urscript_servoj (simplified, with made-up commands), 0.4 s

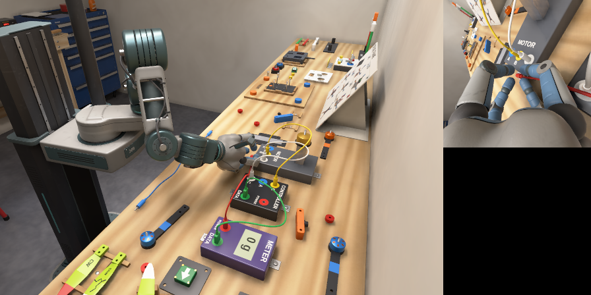R joints -23 80 45 115 -68 31 102, 568 31 52, 45 76 -47, -31 -36 -88, 21, tips 0 -20 157, 21 0 158, 0 21 157, -20 0 158. Torso joints 577. Base. Camera 677 -719 570, -22 81 -55, 96 26 1
servoj([-0.4035, 1.3891, 0.7848, 2.0141, -1.1951, 0.5470, 1.7736])
rq_move(221)
set_thumb([0.000, -0.020, 0.157])
set_index([0.021, 0.000, 0.158])
set_middle([0.000, 0.021, 0.157])
set_ring([-0.020, 0.000, 0.158])
set_torso([0.577])
set_base([0.000, 0.000, 0.0000])

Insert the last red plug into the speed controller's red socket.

rq_move(235)
set_thumb([0.000, -0.014, 0.158])
set_index([0.013, 0.000, 0.158])
set_middle([0.000, 0.015, 0.157])
set_ring([-0.013, 0.000, 0.158])
set_base([0.000, 0.000, -0.0001])
